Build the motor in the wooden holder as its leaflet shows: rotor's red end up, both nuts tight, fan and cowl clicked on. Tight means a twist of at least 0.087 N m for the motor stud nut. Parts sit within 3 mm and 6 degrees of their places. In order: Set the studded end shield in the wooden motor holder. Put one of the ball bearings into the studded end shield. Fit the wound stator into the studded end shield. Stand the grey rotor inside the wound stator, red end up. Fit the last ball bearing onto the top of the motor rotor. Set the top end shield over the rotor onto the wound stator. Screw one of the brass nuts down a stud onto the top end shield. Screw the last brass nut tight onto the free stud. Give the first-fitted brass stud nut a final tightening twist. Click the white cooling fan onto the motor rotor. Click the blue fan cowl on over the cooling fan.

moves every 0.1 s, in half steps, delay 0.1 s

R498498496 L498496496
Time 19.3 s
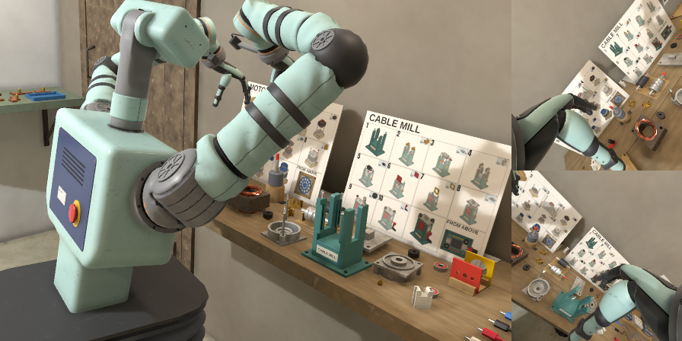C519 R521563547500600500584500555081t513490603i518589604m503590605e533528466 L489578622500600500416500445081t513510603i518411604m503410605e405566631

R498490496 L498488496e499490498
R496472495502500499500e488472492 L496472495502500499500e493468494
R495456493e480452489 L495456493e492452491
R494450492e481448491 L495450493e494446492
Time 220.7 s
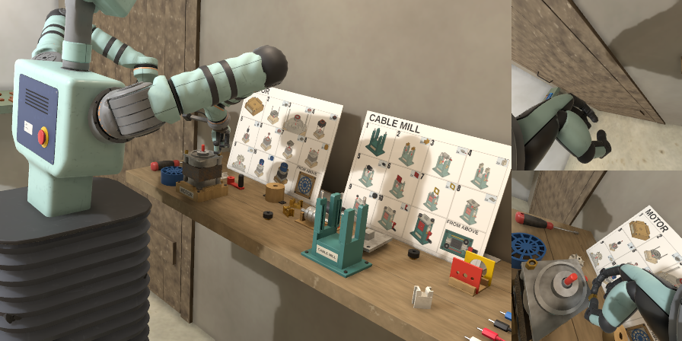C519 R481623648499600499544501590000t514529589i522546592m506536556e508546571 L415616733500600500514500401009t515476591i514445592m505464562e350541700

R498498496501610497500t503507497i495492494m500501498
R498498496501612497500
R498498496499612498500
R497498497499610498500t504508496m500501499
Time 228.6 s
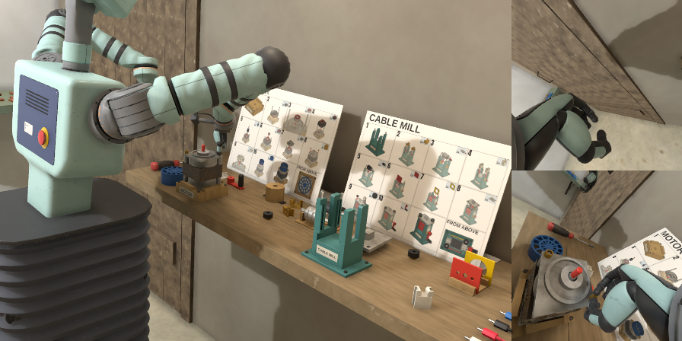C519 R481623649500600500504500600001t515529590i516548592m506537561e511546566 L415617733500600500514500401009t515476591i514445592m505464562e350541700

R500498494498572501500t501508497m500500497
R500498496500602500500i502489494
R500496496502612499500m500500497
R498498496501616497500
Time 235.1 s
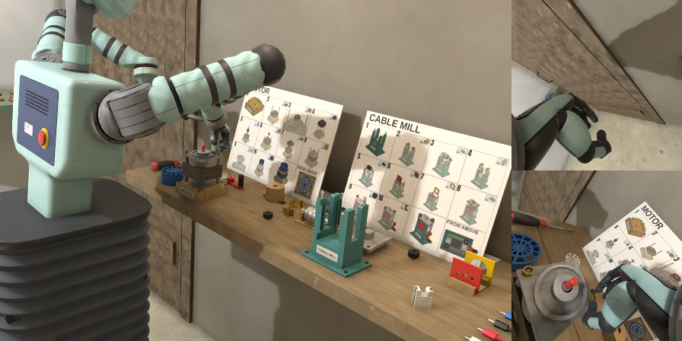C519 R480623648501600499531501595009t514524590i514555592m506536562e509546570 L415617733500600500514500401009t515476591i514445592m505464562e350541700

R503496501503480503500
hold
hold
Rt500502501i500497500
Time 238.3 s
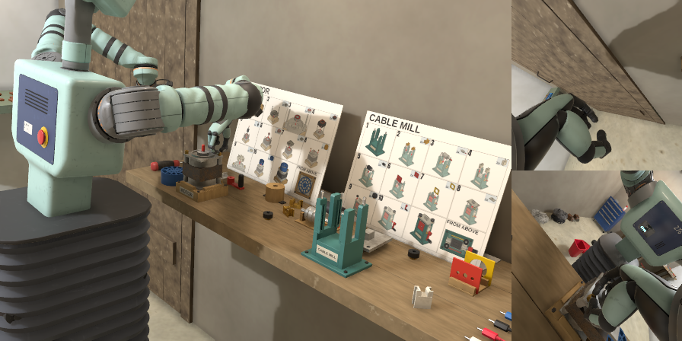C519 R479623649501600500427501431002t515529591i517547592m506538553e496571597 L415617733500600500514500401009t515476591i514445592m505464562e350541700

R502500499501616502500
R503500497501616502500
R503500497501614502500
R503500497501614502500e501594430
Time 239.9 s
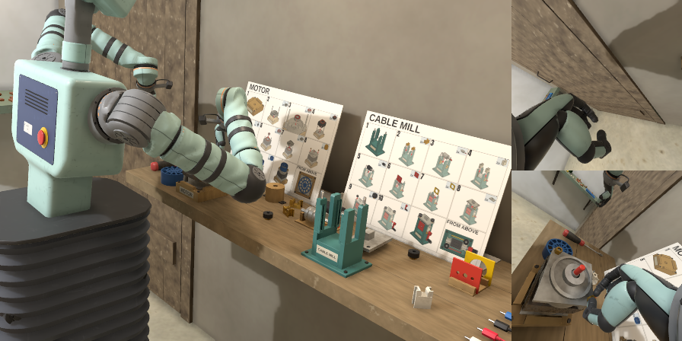C519 R481623649499600500482500598002t516528591i516546592m506538553e502615565 L415617733500600500514500401009t515476591i514445592m505464562e350541700

Rt498500500i502501500
Rt498498500i501502500
R498496496499474498500t499497500i500503500
R497492499499426498500t499494500i500507500m500499503
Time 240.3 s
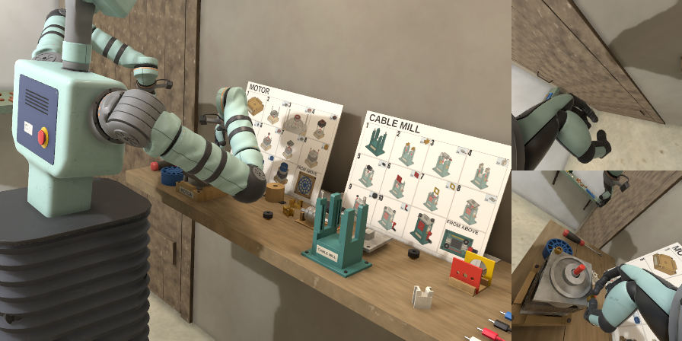C519 R481623649500600500479500598003t515527591i518547592m506538553e502615565 L415617733500600500514500401009t515476591i514445592m505464562e350541700

R497492499500394500500t500496500i499507500m500500505
R497494499501384502500t500498500i498505500e514444544
R497496499499384503500m499500505
R497496499500384500500t500501500i498501500m499499504
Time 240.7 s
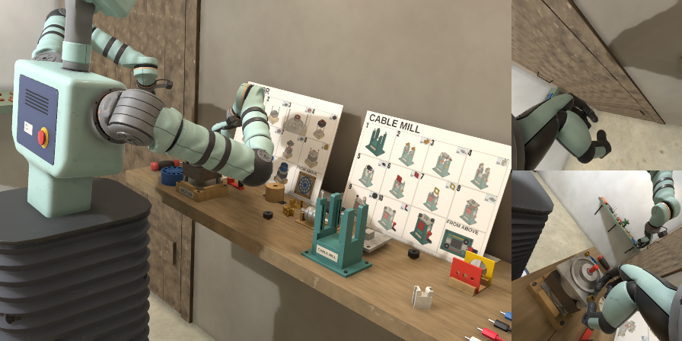C519 R480622649500600499416501554010t514523591i516554592m506538558e505606570 L415617733500600500514500401009t515476591i514445592m505464562e350541700

R497494497502384499500m500499504
R496494495500384500500
R498494494500384500500
R498496496500384500500
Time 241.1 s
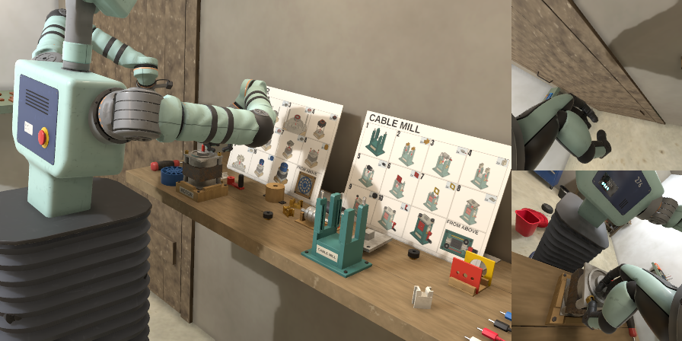C519 R480622649500600500405500469009t514524591i515555592m505537562e504586585 L415617733500600500514500401009t515476591i514445592m505464562e350541700

R498496496502384499500
R500496494501384497500
R499496492501382497500
R501498493499382498500e456448529
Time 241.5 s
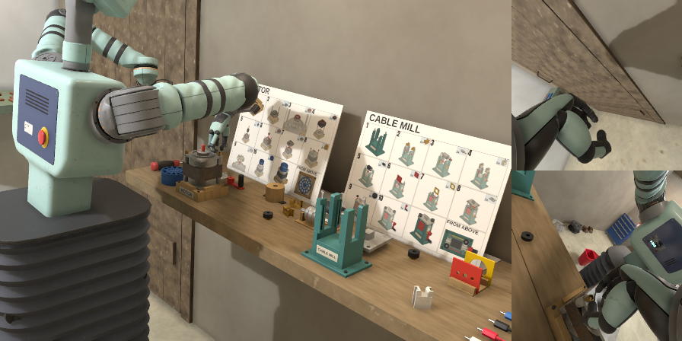C519 R480622649500600501463500407009t514524591i515555592m506537562e494566600 L415617733500600500514500401009t515476591i514445592m505464562e350541700

R501498493499384498500
R501500493501382497500
R502500495501382497500
R501498497499384498500
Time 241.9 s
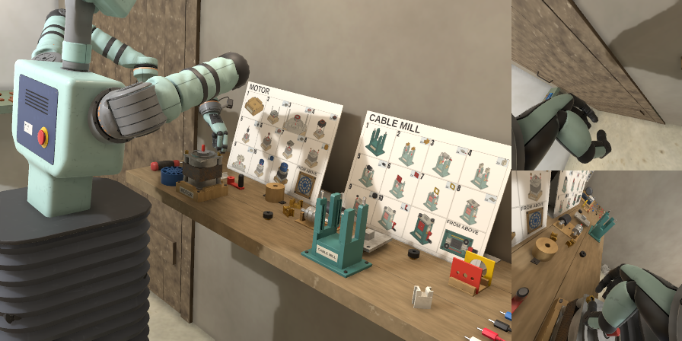C519 R480622648500600500549500413009t514524591i515555592m506537562e488555603 L415617733500600500514500401009t515476591i514445592m505464562e350541700

R501498497500384500500
R503500497500384500500e534474462
R503500497500386500500
R501500497501386502500
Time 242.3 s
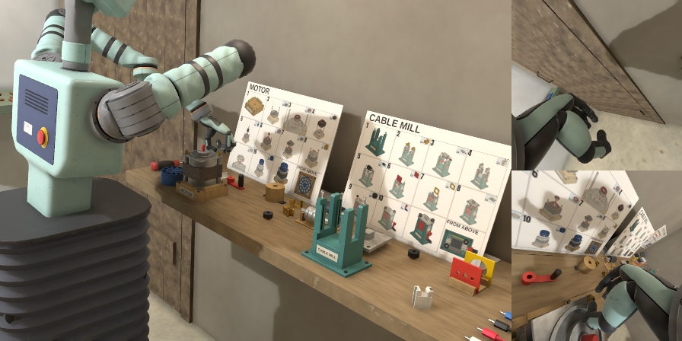C519 R481623648500600500599500484009t514524591i515555592m506537562e491546597 L415617733500600500514500401009t515476591i514445592m505464562e350541700

R502500499501386502500
R502502499501386502500
R499500498501412502500e549518436
R501498497503460501500
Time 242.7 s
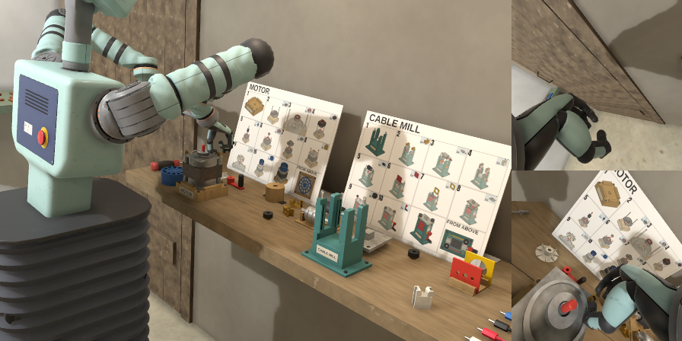C519 R481623648500600499577500564009t514524591i515555592m506537562e502544583 L415617733500600500514500401009t515476591i514445592m505464562e350541700

hold
hold
hold
hold
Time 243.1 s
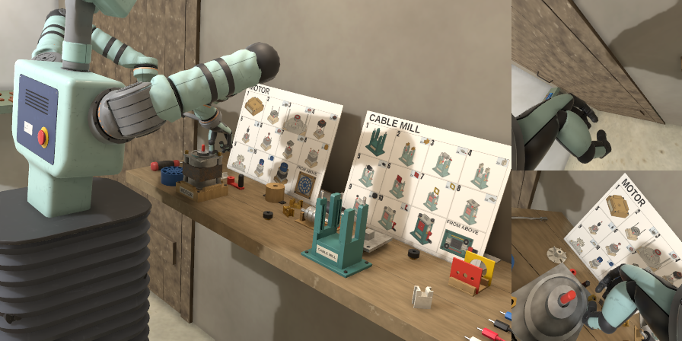C519 R481623648500600500570500571009t514524591i515555592m506537562e505545578 L415617733500600500514500401009t515476591i514445592m505464562e350541700

R501496497500500500500
hold
hold
R501498497
hold
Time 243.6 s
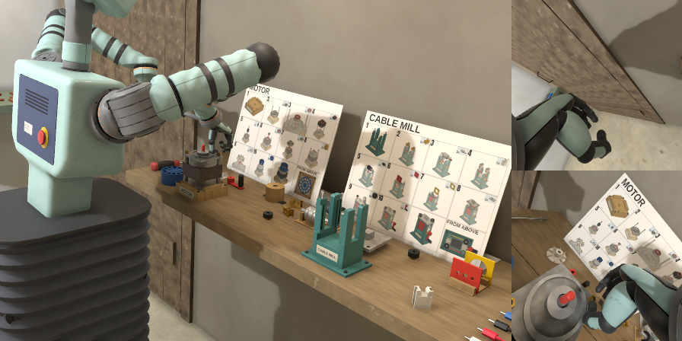C519 R481623649500600500570500571009t514524591i515555592m506537562e505545578 L415617733500600500514500401009t515476591i514445592m505464562e350541700

hold
Rt500502500i500497500
Rt500505500i500495500
Ri501495500
Ri501495500
Rt501497500i501495500
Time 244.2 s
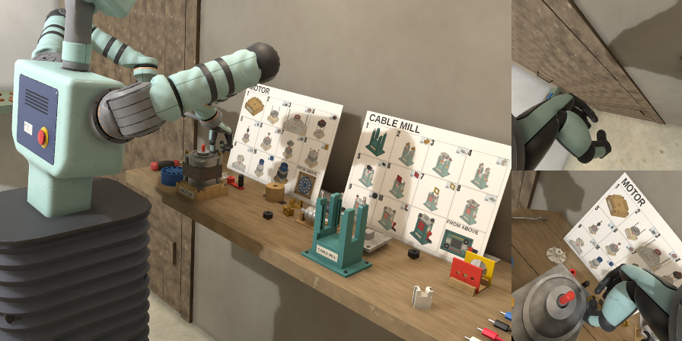C519 R481623648500600500570500571004t514527591i515551592m506537562e505546578 L415617733500600500514500401009t515476591i514445592m505464562e350541700

Rt500497500i500495500
Ri500495500
Rt500500499i500499499
Rt501504498i501497497m500500499
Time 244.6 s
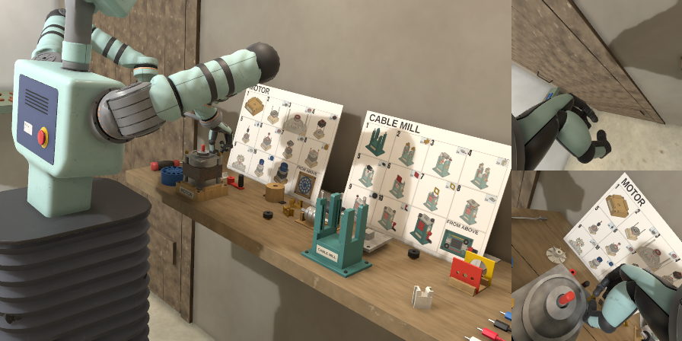C519 R481623649500600500570500571004t514525591i515546592m506537562e505546578 L415617733500600500514500401009t515476591i514445592m505464562e350541700

hold
Rt501504499i501497499m500500498
Rt500504499i500496498
R498496496500508500500i500495498m500500498
R498498496500546500500t500505498i501494497
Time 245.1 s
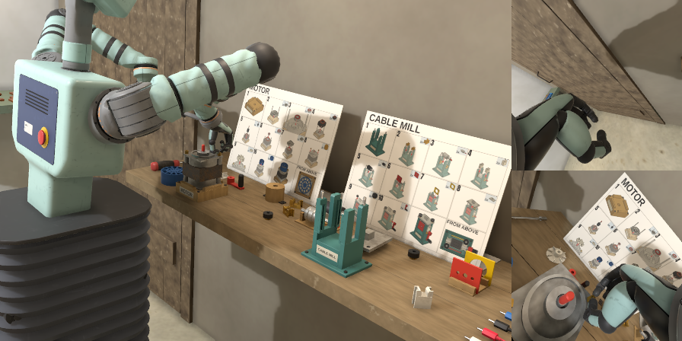C519 R481623649500600500570500571002t515527590i516546591m506537560e505545578 L415617733500600500514500401009t515476591i514445592m505464562e350541700

R498498494500588500500t500506498i501493497
R496498495500608500500t501507497i502492496m500500499
R497498497500612500500t501508497
R495498498501610497500i501491495m500500499
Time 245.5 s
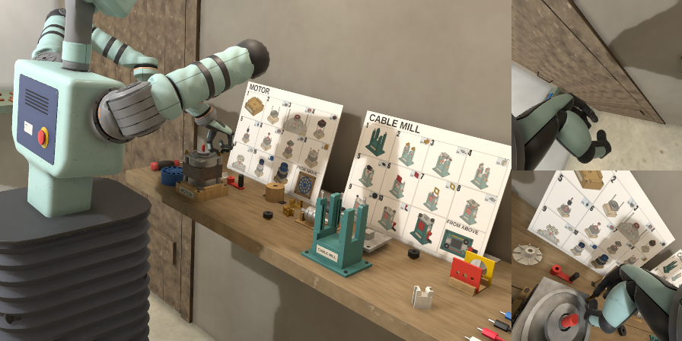C519 R481623648499600500597501523001t514527590i516545592m506537559e498545589 L415617733500600500514500401009t515476591i514445592m505464562e350541700

R495498498499610498500t502509496
R496500500500612500500t503510495i497491494m500500499e469540544
R496500500500612500500
R497500499500612500500t504511494i498490493m500500499
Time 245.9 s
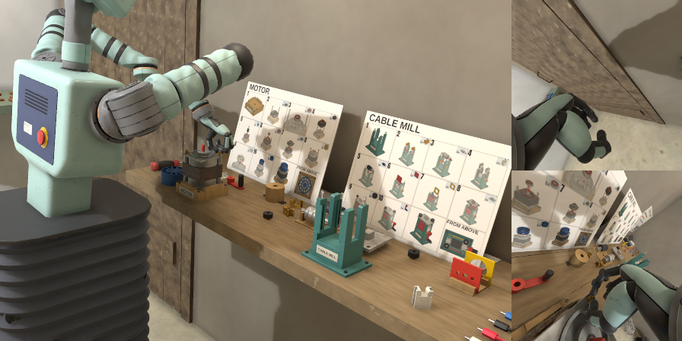C519 R481623648500600500582501443000t513528591i520544592m506537558e490550600 L415617733500600500514500401009t515476591i514445592m505464562e350541700

R496498500499604498500
R496498500499564498500t504512494i500488492m500500499
R497500499500522500500
Rt503513493
